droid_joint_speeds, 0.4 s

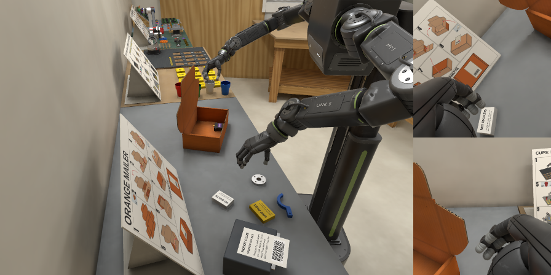R joints 36 70 -61 104 98 -20 23, 496 -225 974, -3 71 -71, 100 4 0, 33, tips 12 17 105, 18 62 105, 3 62 105, -11 63 102, -24 65 92. L joints 58 93 -104 137 9 -47 86, 336 326 929, 0 0 -100, -100 -5 0, 60, tips 12 -3 104, 18 -76 105, 3 -76 105, -11 -76 103, -23 -78 91. Torso joints 823. Base. Camera 428 978 1463, 7 -82 -57, -100 -8 -1

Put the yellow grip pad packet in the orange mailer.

[0.01, 0.01, 0.00, 0.01, -0.01, -0.01, 0.02, 0.59, 0.000, 0.000, 0.000, 0.000, 0.000, 0.000, 0.000, 0.000, 0.000, 0.000, 0.000, 0.000, 0.000, 0.000, 0.000, -0.03, 0.27, -0.16, 0.10, -0.20, -0.25, 0.60, 0.25, 0.000, 0.000, 0.000, 0.000, 0.000, 0.000, 0.000, 0.000, 0.000, 0.000, 0.000, 0.000, 0.000, 0.000, 0.000, -0.005, 0.000, 0.000, 0.000]
